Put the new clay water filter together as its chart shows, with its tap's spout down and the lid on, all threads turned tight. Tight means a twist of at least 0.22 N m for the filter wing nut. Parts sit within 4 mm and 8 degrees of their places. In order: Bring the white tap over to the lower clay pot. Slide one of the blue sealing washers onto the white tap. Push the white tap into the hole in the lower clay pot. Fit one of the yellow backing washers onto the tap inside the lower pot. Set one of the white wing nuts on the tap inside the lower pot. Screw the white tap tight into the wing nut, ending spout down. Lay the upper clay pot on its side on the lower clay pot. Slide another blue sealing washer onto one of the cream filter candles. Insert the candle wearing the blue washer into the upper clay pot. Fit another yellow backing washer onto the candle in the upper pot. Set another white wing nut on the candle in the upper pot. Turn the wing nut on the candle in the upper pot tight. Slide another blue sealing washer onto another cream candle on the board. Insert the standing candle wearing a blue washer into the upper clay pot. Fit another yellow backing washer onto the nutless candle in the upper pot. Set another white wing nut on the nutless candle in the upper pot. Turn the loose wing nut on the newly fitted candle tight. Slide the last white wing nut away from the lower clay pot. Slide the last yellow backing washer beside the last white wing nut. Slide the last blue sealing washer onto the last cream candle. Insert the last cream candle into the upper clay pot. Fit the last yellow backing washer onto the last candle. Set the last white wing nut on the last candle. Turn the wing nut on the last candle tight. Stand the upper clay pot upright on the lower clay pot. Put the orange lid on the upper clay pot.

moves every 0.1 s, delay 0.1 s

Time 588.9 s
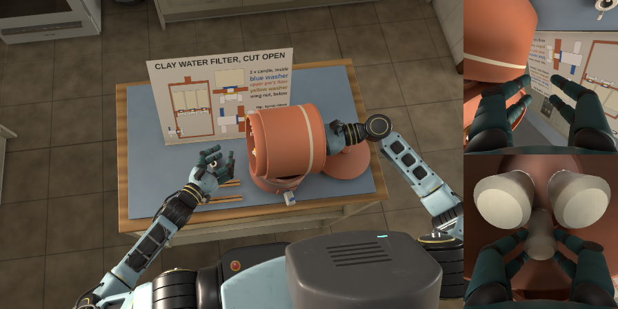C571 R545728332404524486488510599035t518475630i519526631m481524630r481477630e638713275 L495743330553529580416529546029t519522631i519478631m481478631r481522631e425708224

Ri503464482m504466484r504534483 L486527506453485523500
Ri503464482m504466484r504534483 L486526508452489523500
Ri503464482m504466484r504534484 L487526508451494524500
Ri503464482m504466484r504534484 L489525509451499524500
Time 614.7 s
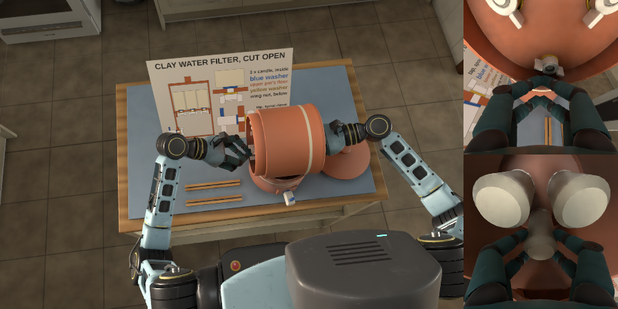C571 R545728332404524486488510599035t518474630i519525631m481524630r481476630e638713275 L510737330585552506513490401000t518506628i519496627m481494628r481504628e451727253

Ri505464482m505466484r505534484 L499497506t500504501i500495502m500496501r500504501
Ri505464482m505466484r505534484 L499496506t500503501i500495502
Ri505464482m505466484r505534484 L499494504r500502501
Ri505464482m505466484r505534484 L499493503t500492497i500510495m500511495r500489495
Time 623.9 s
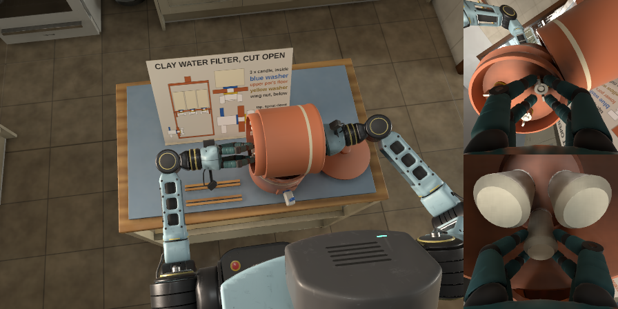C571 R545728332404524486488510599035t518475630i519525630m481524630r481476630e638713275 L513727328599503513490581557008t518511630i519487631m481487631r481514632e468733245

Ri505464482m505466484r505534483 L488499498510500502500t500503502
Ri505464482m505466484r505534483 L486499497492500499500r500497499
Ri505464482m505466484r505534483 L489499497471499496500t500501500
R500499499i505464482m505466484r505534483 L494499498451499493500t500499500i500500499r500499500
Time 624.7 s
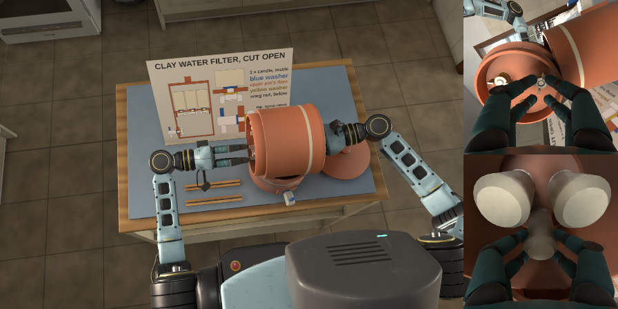C571 R545728332404524486488510599035t518474630i519525631m481524630r481476630e638713275 L509727327599503513493596526010t518513631i519487631m481487631r481513631e465732245

Ri505464482m505466484r505534483 L500500499426497490500
Ri505464482m505466484r505534483 L499500499426498490500
Ri505464482m505466484r505534483 L499499499426498490500
Ri505464482m505466484r505534483 L500499499426497490500
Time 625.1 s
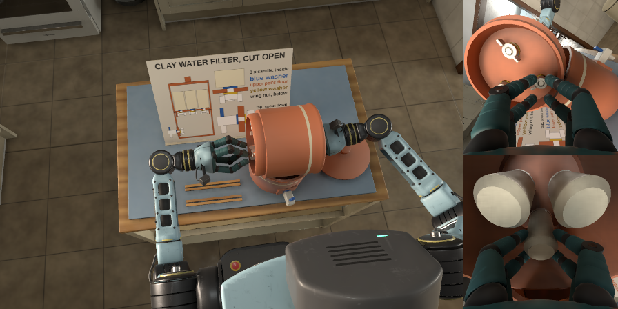C571 R545728332404524486488510599035t518475630i519525631m481524630r481476630e638713275 L509728327599504513504585447010t518513631i519487631m481487631r481513631e463732244

Ri505464482m505466484r505534483 L500500498426497490500
Ri505464482m505466484r505534483 L500500498426497490500
Ri505464482m505466484r505534483 L499500498426497490500
Ri505464482m505466484r505534483 L500499499426497490500
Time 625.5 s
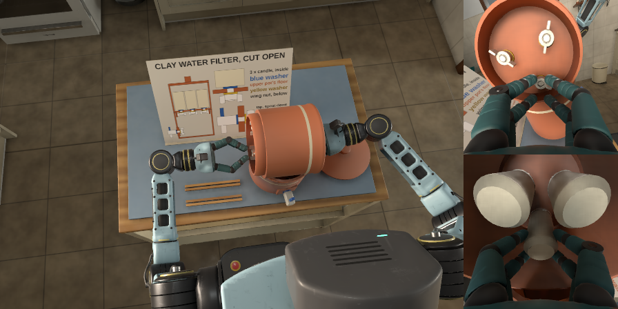C571 R545728332404524486488510599035t518475630i519525631m481524630r481476630e638713275 L509727327599504513512518402011t518513631i519487631m481487631r481513631e460731244

Ri505464482m505466484r505534483 L500499499426497490500
Ri505464482m505466484r505534483 L500499499428497490500
Ri505464482m505466484r505534483 L500500499445498492500
Ri505464482m505466484r505534483 L499500499467499495500
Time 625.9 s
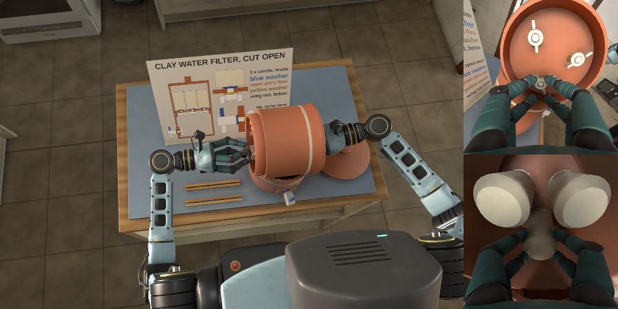C571 R545728332404524486488510599035t518475630i519525631m481524630r481476630e638713275 L509727327599504513512440421011t518513631i519487631m481487631r481513631e457730244

Ri505464482m505466484r505534483
Ri505464482m505466484r505534483
Ri505464482m505466484r505534483
Ri505464482m505466484r505534483
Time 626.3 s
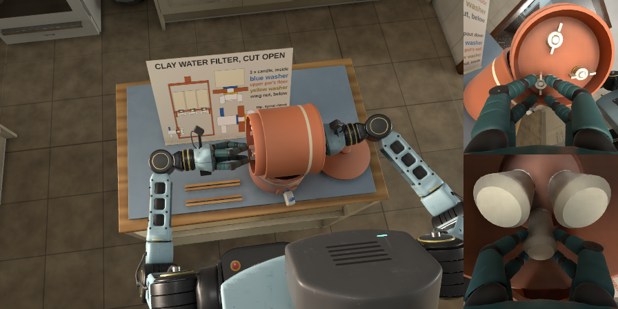C571 R545728332404524486488510599035t518475630i519525631m481524630r481476630e638713275 L509728327599503513510419442011t518513631i519487631m481487631r481513631e456730244

Ri505464482m505466484r505534483 L502499499
Ri505464482m505466484r505534483 L506499499501500500500
Ri505464482m505466484r505534483 L510499499
Ri505464482m505466484r505534483 L512500500
Ri505464482m505466484r505534483 L511500500510500502500
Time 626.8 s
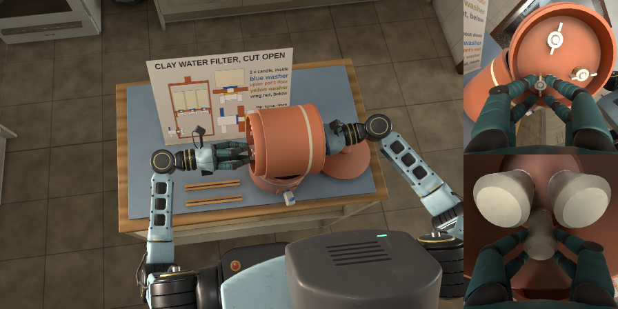C571 R545728332404524486488510599035t518475630i519525631m481524630r481476630e638713275 L510727327599503513510420441011t518513631i519487631m481487631r481513631e456730244

Ri505464482m505466484r505534483 L508500500531501504500
Ri505464482m505466484r505534483 L505500500553501507500
Ri505464482m505466484r505534483 L503500499568502509500
Ri505464482m505466484r505534483 L502500499574502510500
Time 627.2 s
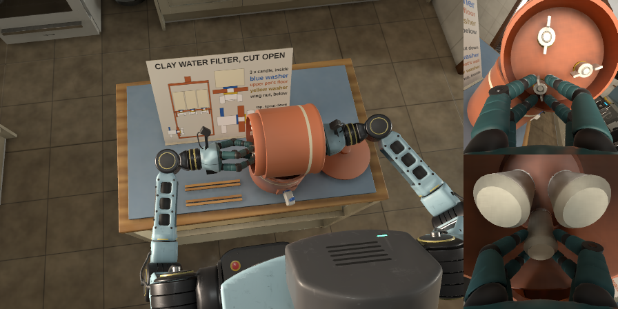C571 R545728332404524486488510599035t518474630i519525631m481524630r481476630e638713275 L513728328599503513512438423011t518513631i519486631m481489631r481513631e458731244

Ri505464481m505466483r505534483 L501500499576503510500m500497501
Ri505464481m505466483r505534483 L501499499577503510500m500499500
Ri505464482m505466484r505534483 L500499499577503510500i500502499r500499500
Ri505464482m505466484r505534483 L500501499577503511500
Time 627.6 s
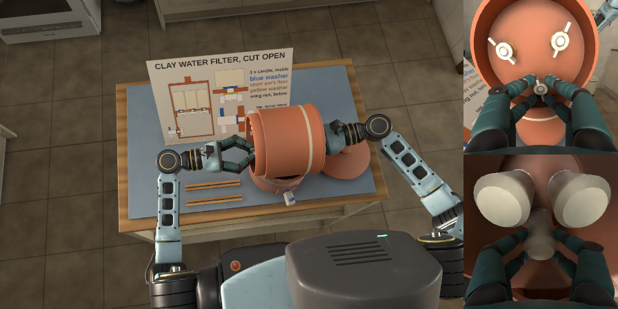C571 R545728332404524486488510599035t518474630i519525630m481524630r481476630e638713275 L514727328599503513512516402012t518513631i519485631m481487631r481514631e461732244

Ri505464482m505466484r505534483 L501501500577503511500
Ri505464482m505466484r505534483 L501501500577502510500e511502502
Ri505464482m505466484r505534483 L501500500577502510500i500502500
Ri505464482m505466484r505534483 L501500499576503510500
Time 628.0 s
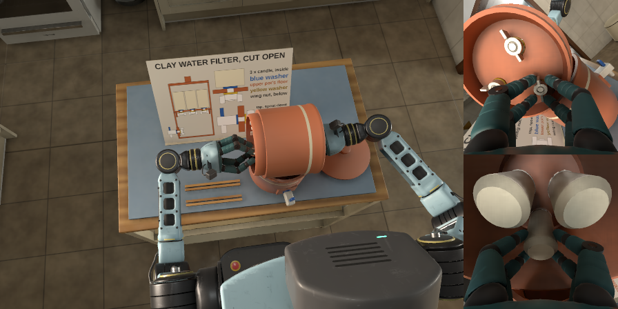C571 R545728332404524486488510599035t518474630i519525630m481524630r481476630e638713275 L514727328599503513504585448011t518513631i519486631m481487631r481512631e464732244

Ri505464482m505466484r505534483 L501500499576503511500r500501500
Ri505464482m505466484r505534483 L500499499577503511500
Ri505464482m505466484r505534483 L500499499577503510500
Ri505464482m505466484r505534483 L498500499568502509500t500503501
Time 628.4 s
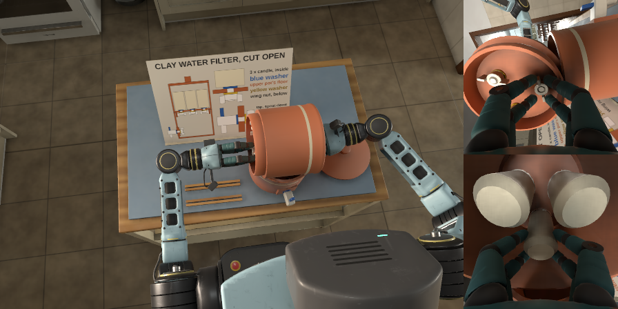C571 R545728332404524486488510599035t518474630i519525630m481524630r481476630e638713275 L514728328599504513493595529008t518511630i519487631m481487631r481515631e466733245

Ri505464482m505466484r505534483 L495500498546501506500r500498499
Ri505464482m505466484r505534483 L490500498522500503500t500504501
Ri505464482m505466484r505534483 L487499497501500500500r500497499
Ri505464482m505466484r505534483 L487499497482500497500t500503501
